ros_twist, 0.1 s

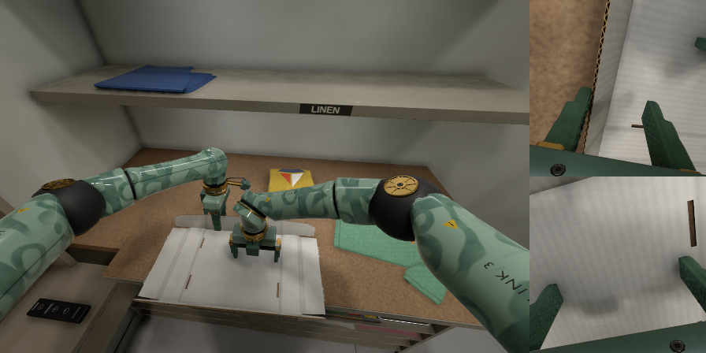R 459 65 15, 0 0 -100, -1 -100 0, 109. L 545 190 53, -13 1 -99, -99 1 13, 48. Base. Head 6 40. Camera 151 9 583, 76 7 -65, 10 -100 0

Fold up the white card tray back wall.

right_twist: {linear: {x: 0.000, y: 0.000, z: 0.000}, angular: {x: 0.00, y: 0.00, z: 0.00}}
right_gripper: {position: 0.109}
left_twist: {linear: {x: -0.004, y: 0.003, z: 0.003}, angular: {x: 0.00, y: 0.00, z: 0.00}}
left_gripper: {position: 0.045}
cmd_vel: {linear: {x: 0.000, y: 0.000}, angular: {z: 0.00}}
head: {pan: 0.00, tilt: 0.00}
